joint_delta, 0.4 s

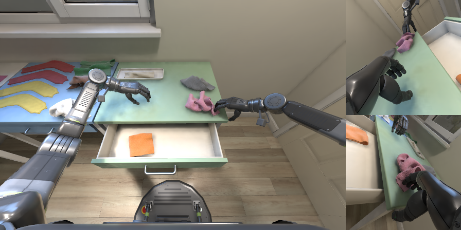R joints 69 68 -83 94 122 -34 -59, 502 -267 765, 13 20 -97, 51 82 24, 76, tips 15 2 124, 21 93 125, 4 93 125, -13 93 121, -27 93 108. L joints 52 28 -26 69 92 -82 -69, 566 162 800, 4 -33 -94, -12 93 -34, 46, tips 15 -16 125, 21 -77 126, 4 -77 125, -13 -78 122, -28 -80 110. Torso joints 215. Base. Head 0 48. Camera 129 -1 1290, 58 0 -82, 0 -100 0

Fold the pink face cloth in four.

R440514546487588506394490t500506500i500495500m500496500r500495500l500497501 L500500500501500500501501t500500500i500500500m500500500r500500500l500500500 E499500
